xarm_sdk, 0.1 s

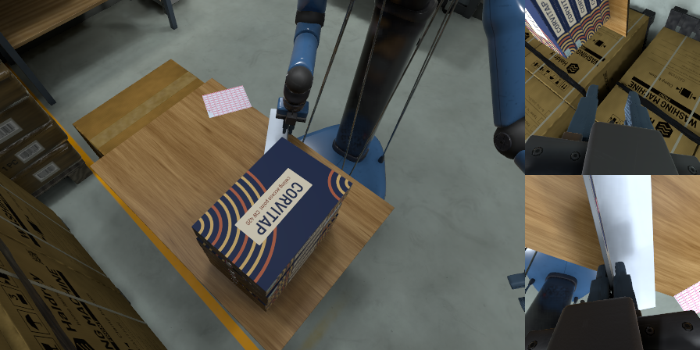R 326 -109 804, 5 -8 -100, 51 -86 9, 9. L 550 546 1079, 55 -55 -63, 26 83 -50, 36. Base. Camera 919 261 1694, -39 -32 -86, -62 79 -1
right.set_servo_cartesian([325.7, -109.0, 804.2, 174.8, 0.0, 30.8])
right.set_gripper_position(82)
left.set_servo_cartesian([550.2, 546.1, 1079.1, -141.7, 36.7, -172.3])
left.set_gripper_position(326)
base.move(0.0, 0.0, 0.0)

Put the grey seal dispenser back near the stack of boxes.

right.set_servo_cartesian([315.4, -79.8, 810.9, 174.3, -0.2, 17.8])
right.set_gripper_position(0)
left.set_servo_cartesian([548.9, 546.5, 1079.3, -141.6, 36.8, -172.3])
base.move(0.1, -0.2, 0.0)
